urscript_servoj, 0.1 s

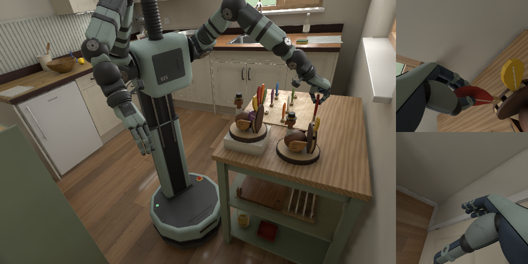R joints 156 -14 -41 128 -42 0 -11, 453 -295 354, 0 0 -100, 100 0 0, 81, tips 13 -10 103, 18 89 104, 3 90 105, -11 90 102. L joints 128 -5 -23 90 4 -9 25, 597 387 267, -6 15 -99, -82 -57 -4, 3, tips 12 -28 104, 20 -43 105, 5 -45 105, -8 -35 47. Torso joints 812. Base. Camera 977 -443 699, -71 45 -55, 60 79 -11
servoj([2.7246, -0.2505, -0.7143, 2.2399, -0.7263, -0.0080, -0.2003]) # right
rq_move(0) # right
set_thumb([0.013, -0.010, 0.103]) # right
set_index([0.018, 0.089, 0.104]) # right
set_middle([0.003, 0.090, 0.105]) # right
set_ring([-0.011, 0.090, 0.102]) # right
servoj([2.2381, -0.0876, -0.4051, 1.5665, 0.0676, -0.1620, 0.4434]) # left
rq_move(244) # left
set_thumb([0.012, -0.028, 0.104]) # left
set_index([0.020, -0.043, 0.105]) # left
set_middle([0.005, -0.045, 0.105]) # left
set_ring([-0.008, -0.035, 0.047]) # left
set_torso([0.812])
set_base([0.000, 0.000, 0.0000])

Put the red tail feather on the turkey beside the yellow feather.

servoj([2.7258, -0.2507, -0.7148, 2.2414, -0.7266, -0.0081, -0.2013]) # right
servoj([2.2146, -0.0871, -0.3998, 1.5442, 0.0753, -0.1599, 0.4515]) # left
rq_move(255) # left
set_thumb([0.014, -0.041, 0.100]) # left
set_index([0.018, -0.036, 0.102]) # left
set_middle([0.005, -0.039, 0.102]) # left
set_base([0.000, 0.000, -0.0003])
